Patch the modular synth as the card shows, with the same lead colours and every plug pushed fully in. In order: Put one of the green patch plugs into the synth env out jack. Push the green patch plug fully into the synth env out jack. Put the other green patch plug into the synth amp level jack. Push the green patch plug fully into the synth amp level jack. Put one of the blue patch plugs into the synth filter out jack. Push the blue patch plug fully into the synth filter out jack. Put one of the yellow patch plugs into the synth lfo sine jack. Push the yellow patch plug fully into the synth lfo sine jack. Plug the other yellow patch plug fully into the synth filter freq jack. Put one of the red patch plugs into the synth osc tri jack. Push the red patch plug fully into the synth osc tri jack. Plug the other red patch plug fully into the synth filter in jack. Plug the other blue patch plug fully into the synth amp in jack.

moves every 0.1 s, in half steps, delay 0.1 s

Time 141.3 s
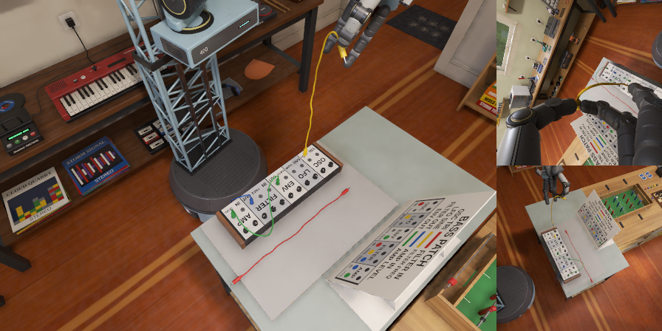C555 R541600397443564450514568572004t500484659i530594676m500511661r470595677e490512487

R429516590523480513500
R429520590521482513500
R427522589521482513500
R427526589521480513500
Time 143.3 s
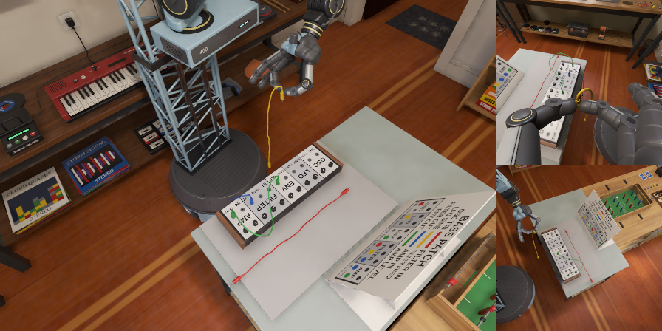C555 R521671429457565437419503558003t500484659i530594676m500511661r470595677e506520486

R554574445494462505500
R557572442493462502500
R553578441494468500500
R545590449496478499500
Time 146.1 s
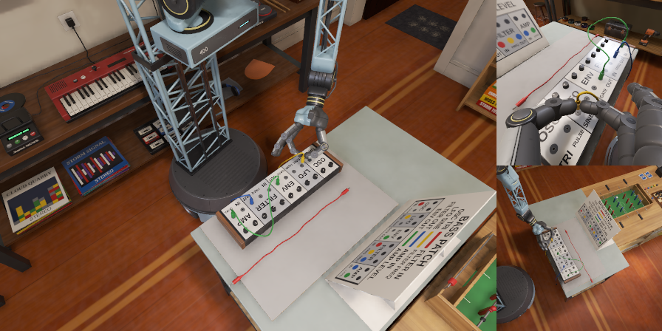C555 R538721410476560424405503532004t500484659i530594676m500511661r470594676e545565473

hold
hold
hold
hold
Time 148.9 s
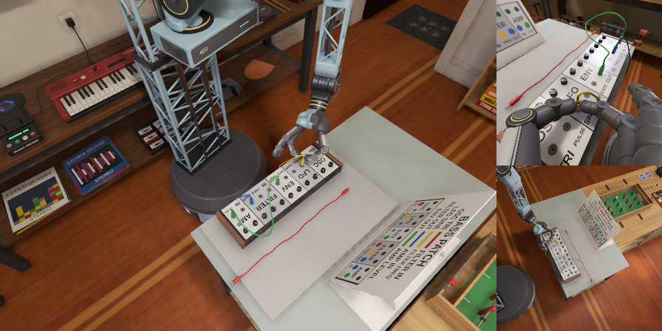C555 R538725410471560425407500536004t500484659i530594676m500511661r470594676e547570472

hold
hold
hold
hold
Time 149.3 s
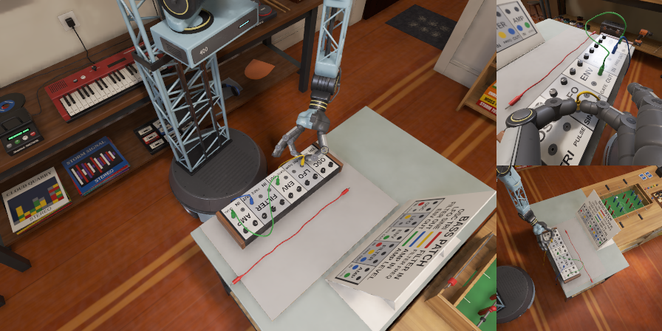C555 R538725410471560425407500536004t500484659i530594676m500511661r470594676e547570472

hold
hold
hold
hold
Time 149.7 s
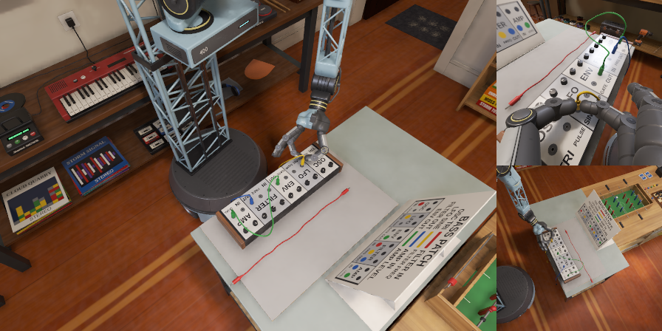C555 R538725410471560425407500536004t500484659i530594676m500511661r470594676e547570472

hold
hold
hold
hold
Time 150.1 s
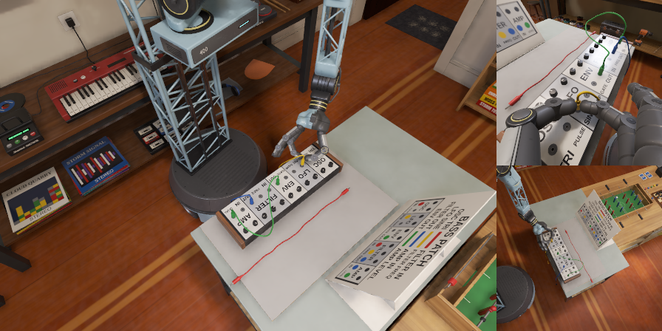C555 R538725410471560425407500536004t500484659i530594676m500511661r470594676e547570472

hold
hold
hold
hold
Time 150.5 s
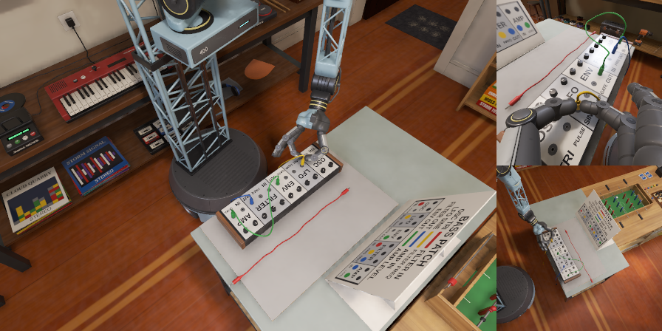C555 R538725410471560425407500536004t500484659i530594676m500511661r470594676e547570472

hold
hold
hold
hold
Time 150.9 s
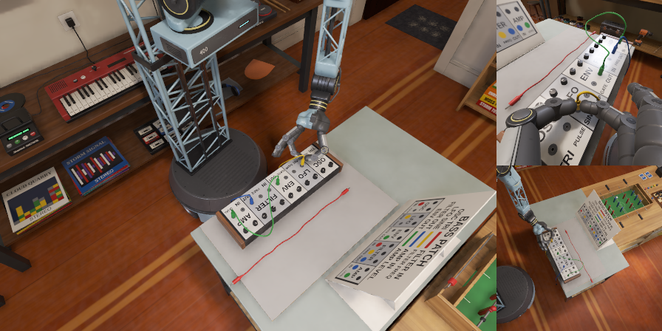C555 R538725410471560425407500536004t500484659i530594676m500511661r470594676e547570472

hold
hold
hold
hold
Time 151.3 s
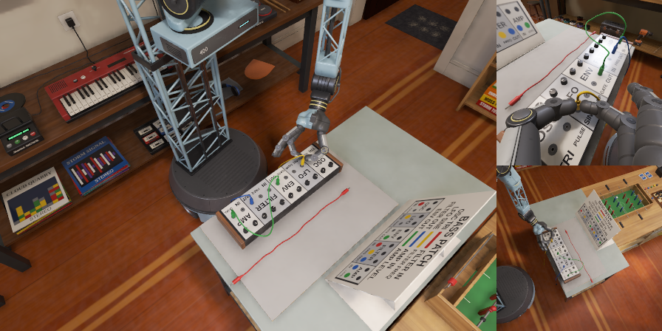C555 R538725410471560425407500536004t500484659i530594676m500511661r470594676e547570472

hold
hold
hold
R499496498502496499500
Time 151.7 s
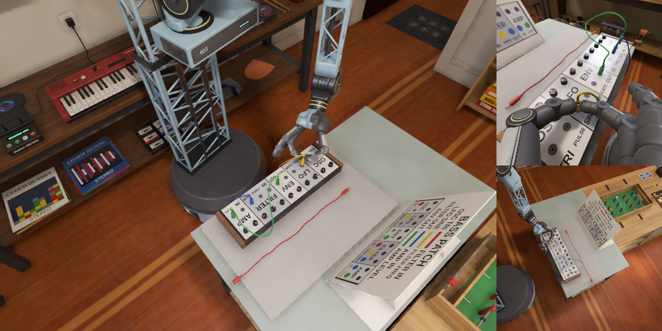C555 R538725410471560425407500536004t500484659i530594676m500511661r470594676e547570472

R499494498507492498500
R497492497509490497500
R497496497511490497500
R499498498507492498500
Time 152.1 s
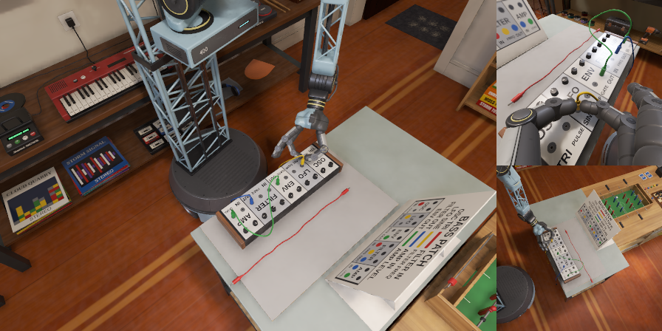C555 R538724409477564427405500530004t500484659i530594676m500511661r470594676e544565470

hold
hold
hold
hold
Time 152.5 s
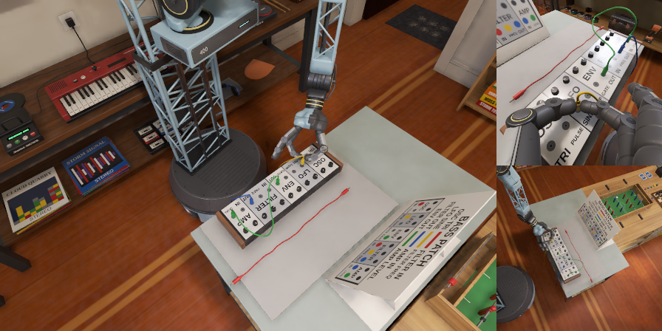C555 R538725409478565427404500528004t500484659i530594676m500511661r470594676e543565470

hold
hold
hold
hold
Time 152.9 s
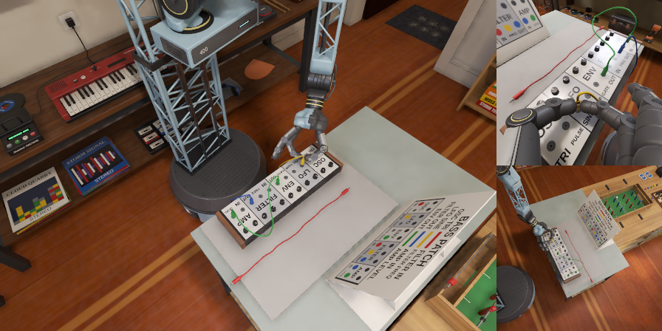C555 R538725409478565427404500528004t500484659i530594676m500511661r470594676e543565470

hold
hold
hold
hold
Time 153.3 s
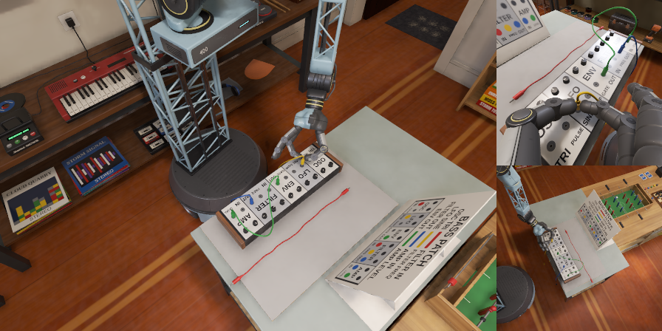C555 R538725409478565427404500528004t500484659i530594676m500511661r470594676e543565470

R500502500
R500504500
R500506500
R499506502498500501500
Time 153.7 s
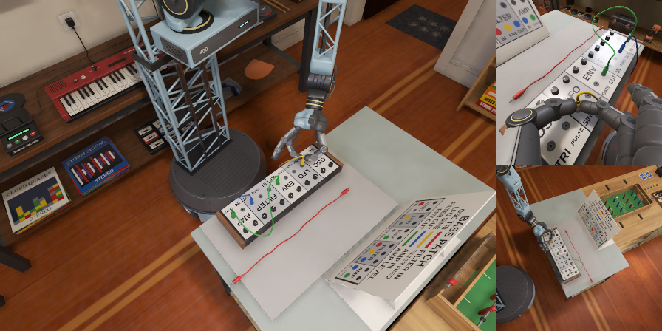C555 R538725409478565427404500528004t500484659i530594676m500511661r470594676e544566470

R499506502496500501500
R499508502t500510493i500501500m500484490r500501500
Rt500512492m500481488
Rt500514491m500479486
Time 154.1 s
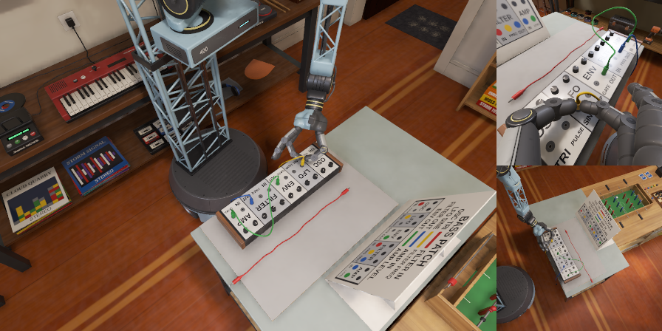C555 R538726410478564426404500529004t500484659i530595676m500511661r470595676e545568471

Rt500516490m500476484
Rt500514491i500499500m500479486r500499500
Rt500516490m500476484
Rt500517488m500474481
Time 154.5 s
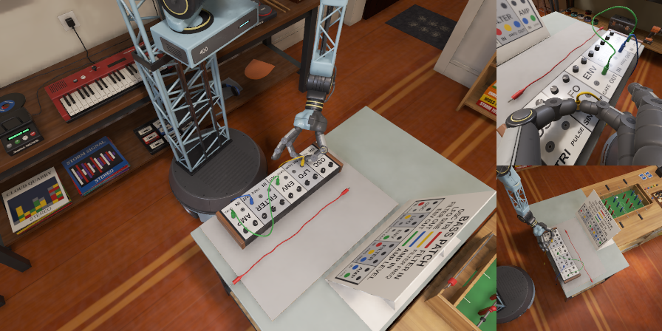C555 R538726410478564426404500529004t500484659i530594676m500511661r470594676e545568471

Rt500519487m500472479
Rt500517488m500474481
Rt500508496m500487493
Rt500499500m500499500
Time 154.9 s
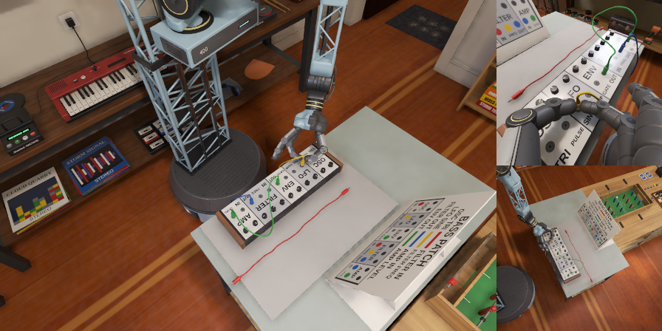C555 R538726410478564426404500529004t500484659i530594676m500511661r470594676e545568471

Rm500501500
Rt500499500
Rt500498500m500502500
Rt500497500m500503500
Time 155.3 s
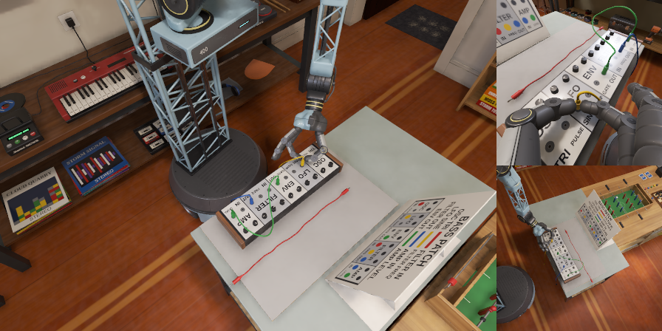C555 R538727410478564426404500528006t500483659i530594676m500512661r470594676e545568471

Rt500494500i500506498m500507500r500506498
Rt500496499i500518491r500516492
Rt500499499i500520489m500504499r500517491
Ri500516490r500519487
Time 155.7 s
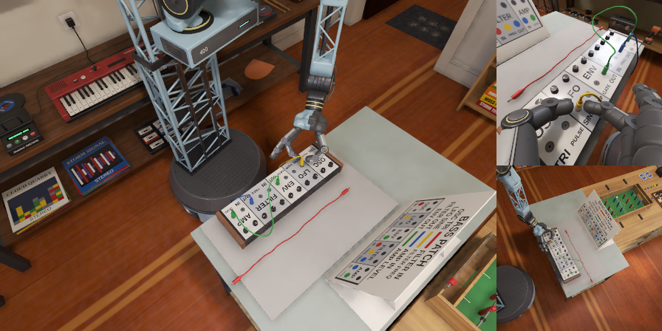C555 R538727410478564426404500528016t500478658i530609669m500518661r470607670e545568471

Ri500512491r500515489
Ri500509492r500512491
R500502500502502501500i500507493
R499504498504504499500i500505496r500503497
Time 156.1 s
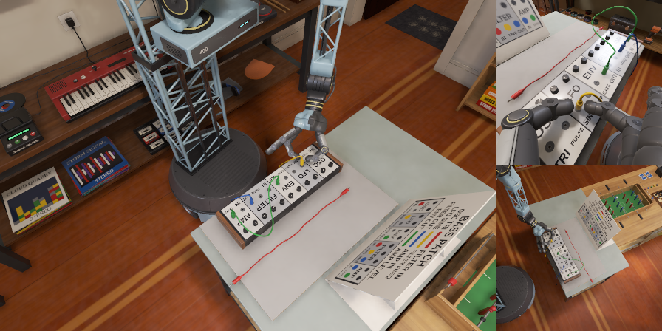C555 R538727410478564426404500529016t500479658i530621660m500518660r470624658e545568471

R499506496507504498500
R499506496507504496500i500501499r500501499
R499506498507506496500
R499506498509506497500i500501499
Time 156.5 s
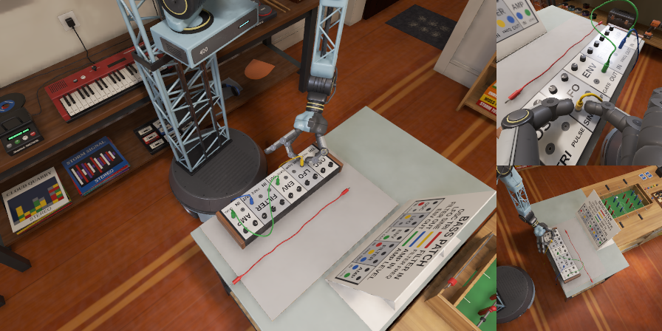C555 R538728409477568430405500532016t500479658i530622660m500518660r470625657e543567468

R499506496509504498500i500503497
R497506495509504498500i500503497
R499504498507504498500i500504496
R499502498505504497500
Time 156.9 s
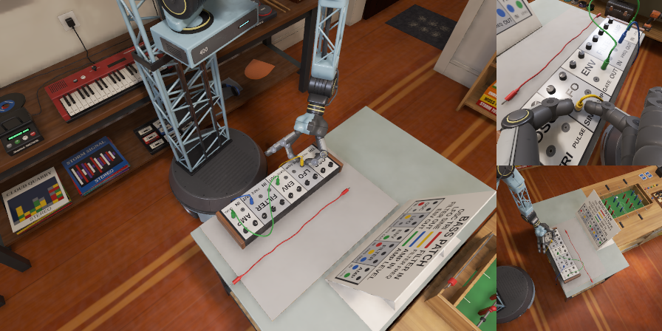C555 R537729408476572435406500535016t500479658i530620661m500518660r470625657e541565464

R498502499
hold
hold
hold
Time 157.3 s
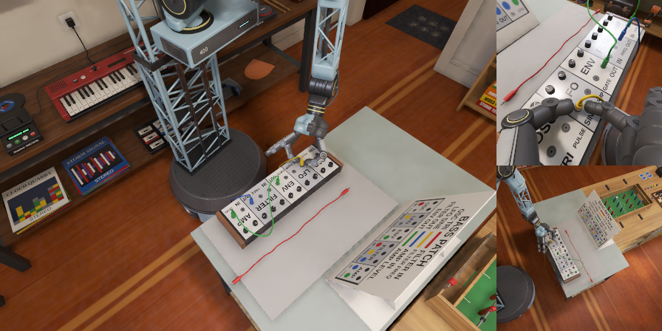C555 R537730408475573436407500536016t500479658i530621660m500518660r470625657e541565464

hold
hold
Rt500502500i500504497m500498500
Rt500505500m500495500
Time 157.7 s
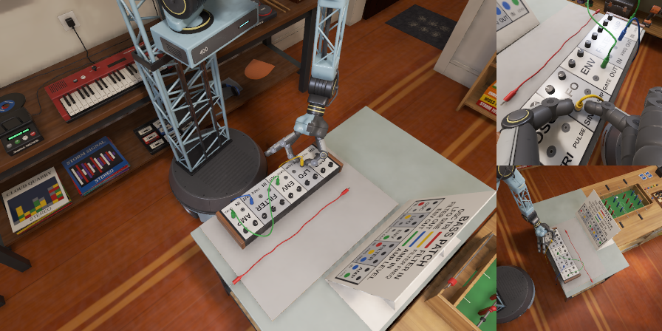C555 R537729408475573436407500536015t500480658i530622660m500518660r470625657e541565464

hold
Rt500504500m500495500
Rt500499499m500499499
Rt500506496i500496503m500488493r500496503
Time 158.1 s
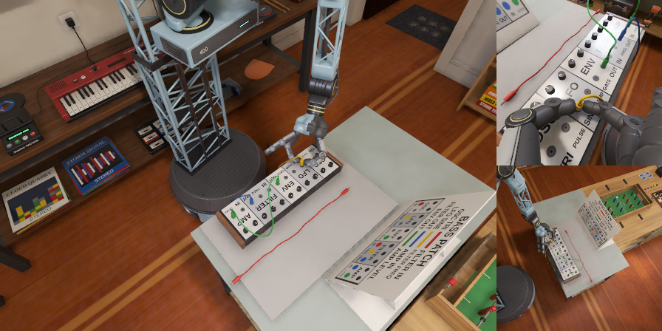C555 R537729408475573436407500536008t500483658i530625657m500515661r470625657e541565464

Rt500512492i500493506m500479486r500493506
Rt500517490i500493506m500473482r500493506
Rt500517490i500492506r500492506
Ri500492506r500492506
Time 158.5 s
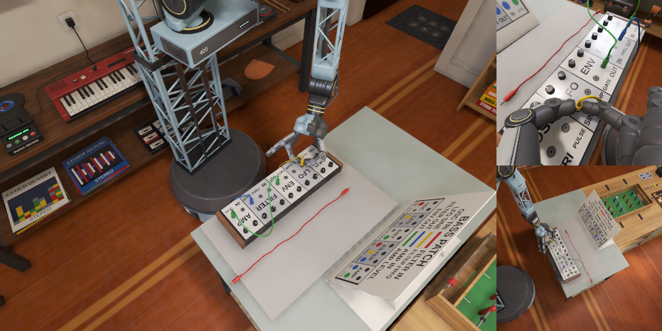C555 R537730408475573436407500536005t500484657i530617664m500512659r470617663e541565464

Ri500492506m500474482r500492506
R500504500t500517489i500492505m500473482r500492505
R500508500i500492505r500492505
R500512500i500493504r500492505
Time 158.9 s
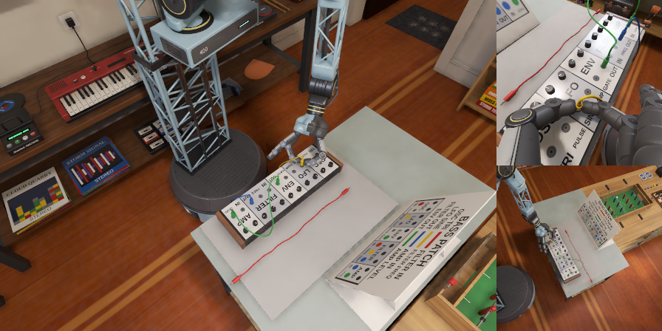C555 R537730408475573436407500536005t500484657i530606671m500512659r470607670e541566464

R500514500i500492504r500492505e502512488
R498516499e502514488
R498520499i500495503r500497501e506516493
R500522500502500501500t500517490i500495502
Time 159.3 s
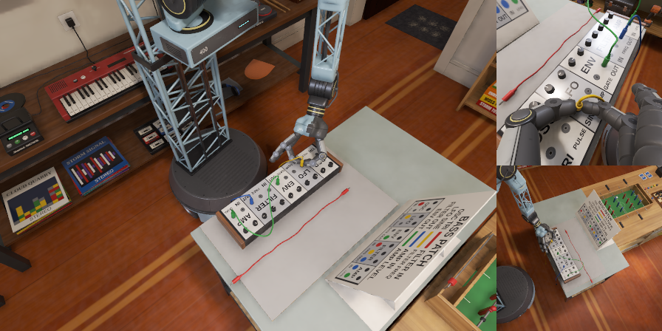C555 R537732408476573436407500536005t500484657i530599675m500513659r470599675e541567462

R498518499
R498518499r500497501
R498516499
R498510499r500496502
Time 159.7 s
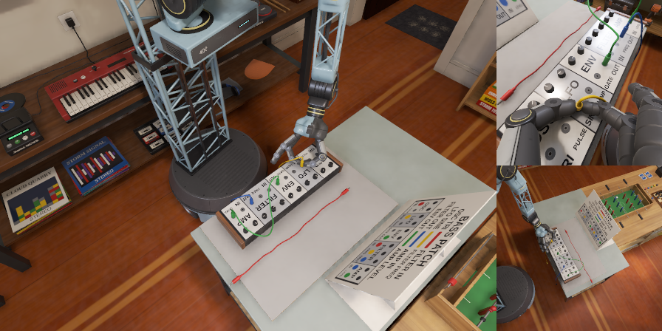C555 R537732408475573436407500536005t500484657i530595676m500513659r470597675e541567462

R498502499
hold
R498502499
hold
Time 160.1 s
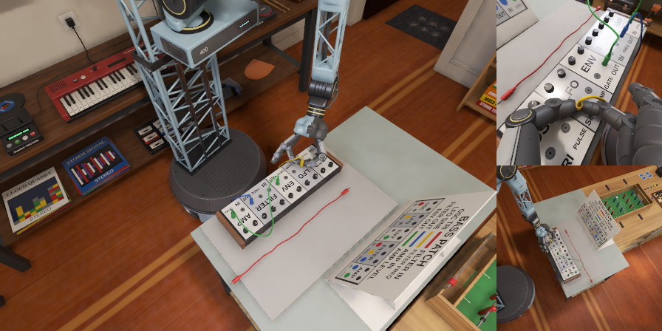C555 R537732408475573436407500536005t500484657i530595676m500512659r470595677e541567462

hold
hold
hold
hold
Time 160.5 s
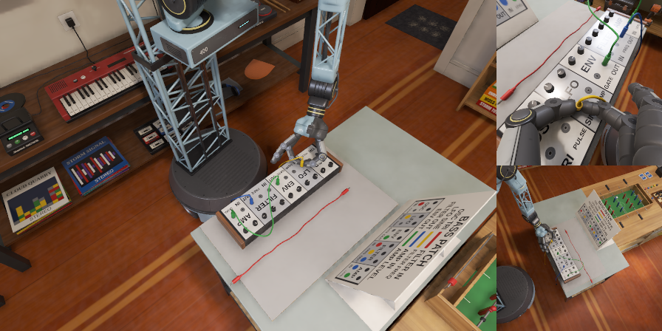C555 R537732408475573436407500536005t500484657i530595676m500512659r470594677e541567462

hold
hold
hold
hold
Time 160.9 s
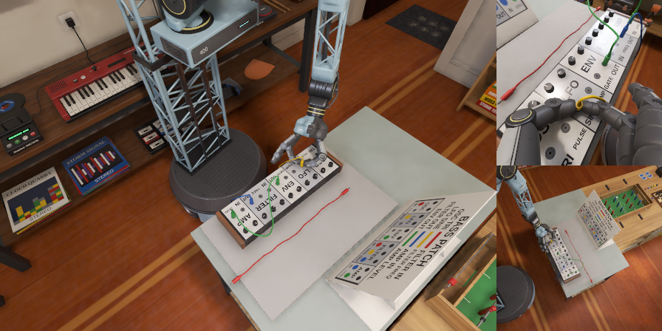C555 R537732408475573436407500536005t500484657i530595676m500512659r470594677e541567462

hold
hold
hold
hold
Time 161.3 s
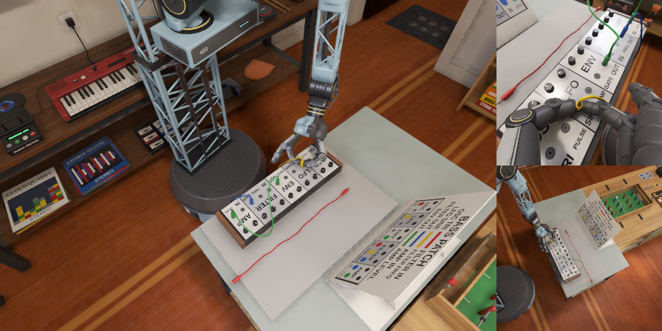C555 R537732408475573436407500536005t500484657i530595676m500512659r470594677e541567462

hold
hold
hold
hold
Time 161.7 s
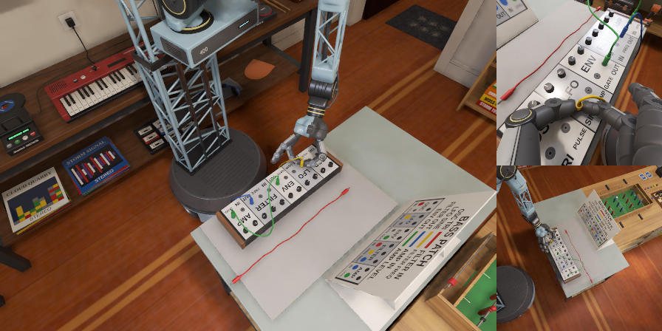C555 R537732408475573436407500536005t500484657i530595676m500512659r470594677e541567462

hold
hold
hold
hold
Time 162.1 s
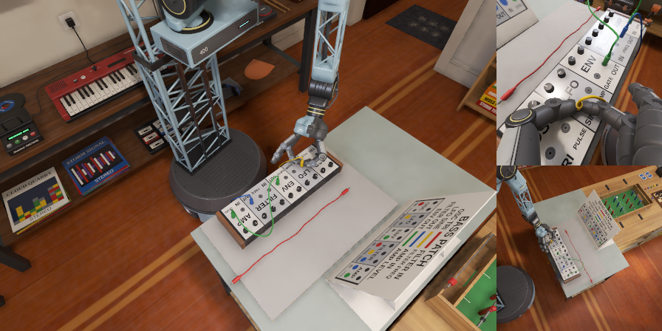C555 R537732408475573436407500536005t500484657i530595676m500512659r470594677e541567462

hold
hold
hold
hold
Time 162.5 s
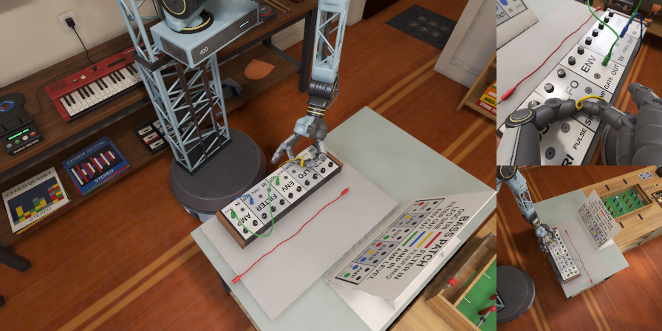C555 R537732408475573436407500536005t500484657i530595676m500512659r470594677e541567462

hold
hold
hold
hold
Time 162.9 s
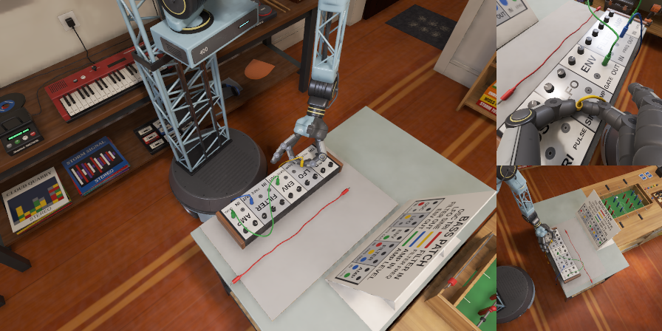C555 R537732408475573436407500536005t500484657i530595676m500512659r470594677e541567462

hold
hold
hold
hold
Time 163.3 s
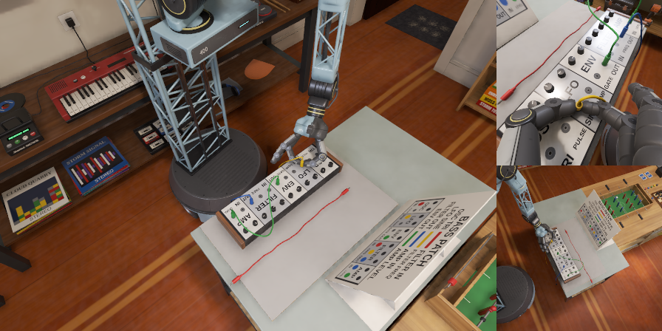C555 R537732408475573436407500536005t500484657i530595676m500512659r470594677e541567462

hold
hold
hold
hold
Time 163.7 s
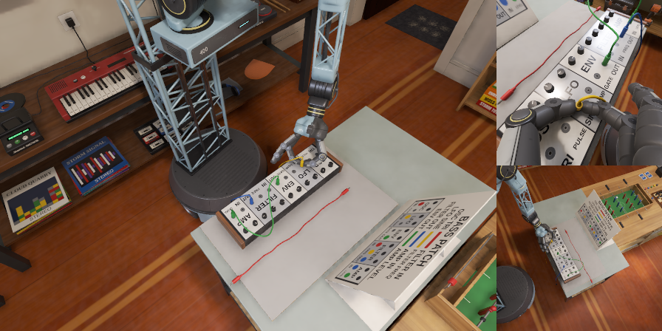C555 R537732408475573436407500536005t500484657i530595676m500512659r470594677e541567462

hold
hold
hold
hold
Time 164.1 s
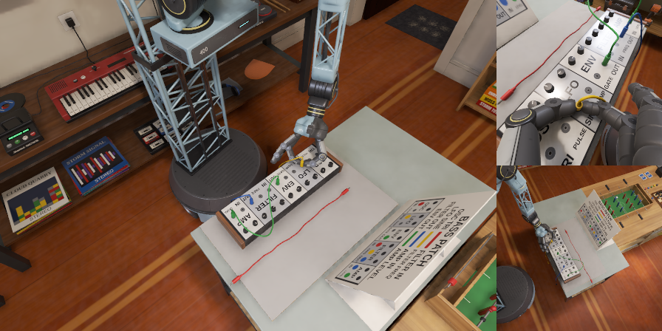C555 R537732408475573436407500536005t500484657i530595676m500512659r470594677e541567462

hold
hold
hold
hold
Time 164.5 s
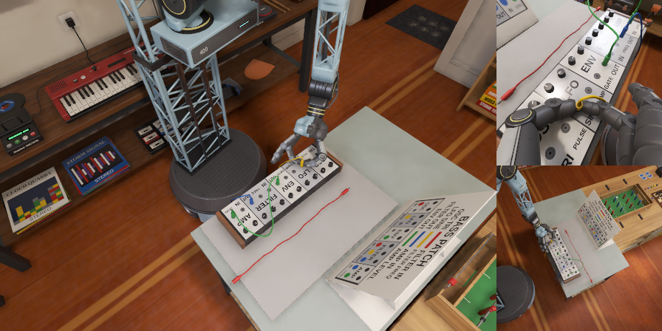C555 R537732408475573436407500536005t500484657i530595676m500512659r470594677e541567462

hold
hold
hold
hold
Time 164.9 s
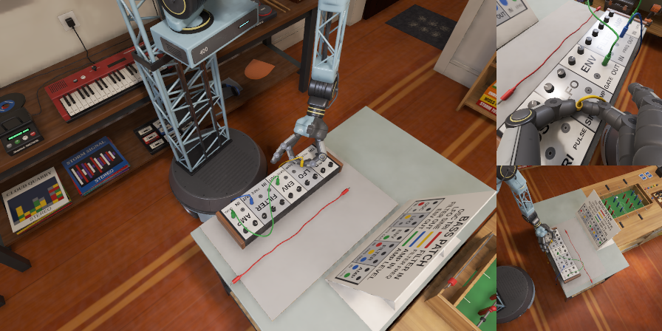C555 R537732408475573436407500536005t500484657i530595676m500512659r470594677e541567462

hold
hold
Re491500481
Re484502464
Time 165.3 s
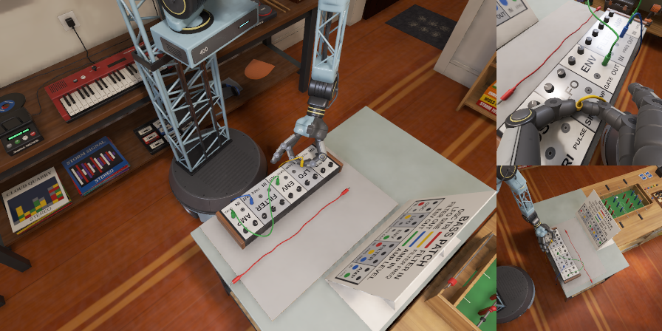C555 R537732408475573436407500536005t500484657i530595676m500512659r470594677e541567461

Re476504453
Re475506451
Re473506450
Re473508450
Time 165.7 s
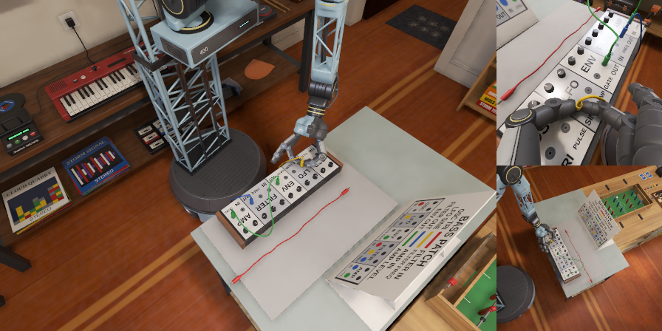C555 R537732408475573436407500536005t500484657i530595676m500512659r470594677e536567452

R500504500e473508450
Re471510450
Re473512452
Re471514452
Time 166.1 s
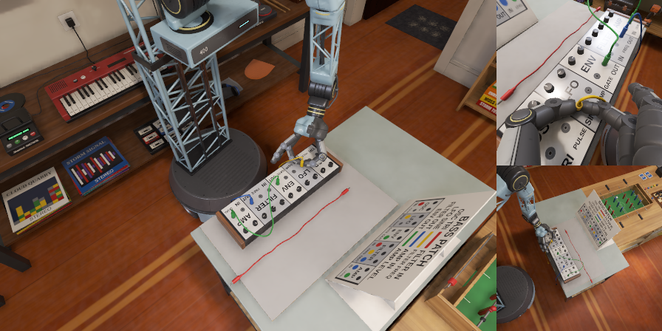C555 R537732408475573436407500536005t500484657i530595676m500512659r470594677e530569443

Re471514452
Re469516451
Re468518453
Re468520453
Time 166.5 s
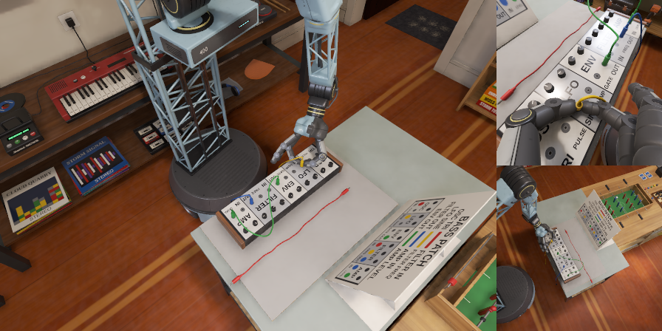C555 R537732408475573436407500536005t500484657i530595676m500512659r470594677e524572433

R499502502t500516490i500501500m500474483r500502499e472518460
R497502503t500508495i500512494m500486491r500512494e484510476
R496502505t500496499i500520489m500502498r500523486
Rt500490501i500517490m500511501r500522486
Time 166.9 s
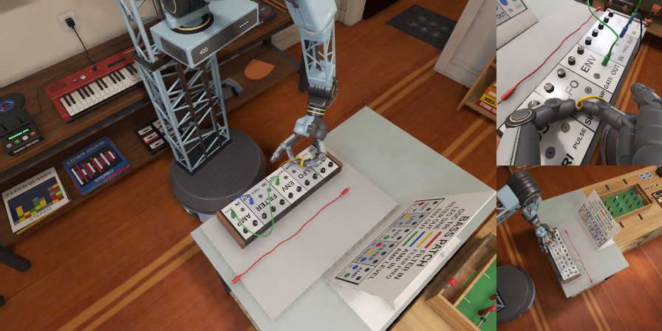C555 R537732408475573436407500536006t500483657i530606671m500512659r470606671e520574428

R497500503t500490501i500516489m500513501r500518487
Rt500491501i500513490r500511491
R500496500t500497500m500504500
hold
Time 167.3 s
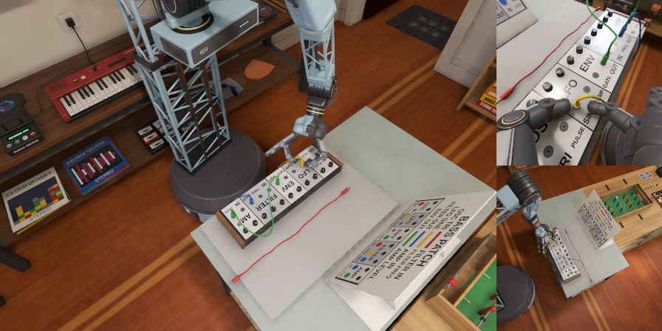C555 R536732409475573436407500536028t500473658i530623659m500524660r470624658e520573428

R504492501t500501500m500499500r500501499
R507476506
R511454512
R509432517e479442521
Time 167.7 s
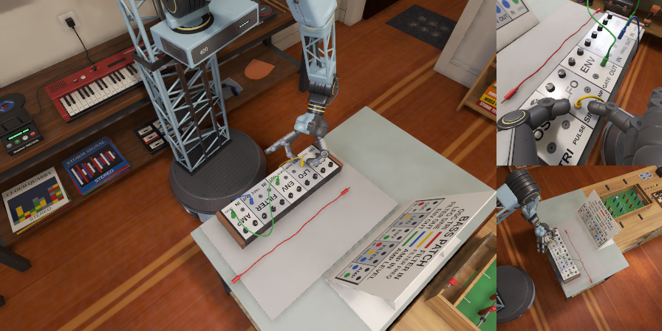C555 R538727410475573436407500536026t500474658i530623658m500524660r470625657e519569430

R506416516502500499500e462426522
R499404510507502498500e443408523
R496396507512506495500e424398525
R494392507519510491500e401394523
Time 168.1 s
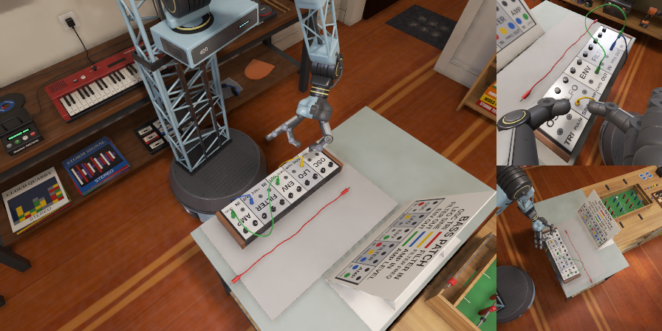C555 R538708413476576440407500538026t500474658i530623658m500523660r470625657e508551435

R493404504526512489500e390402517
R492430500530512484500e394422506
R491458495528512477500e401444497
R488474490526512470500
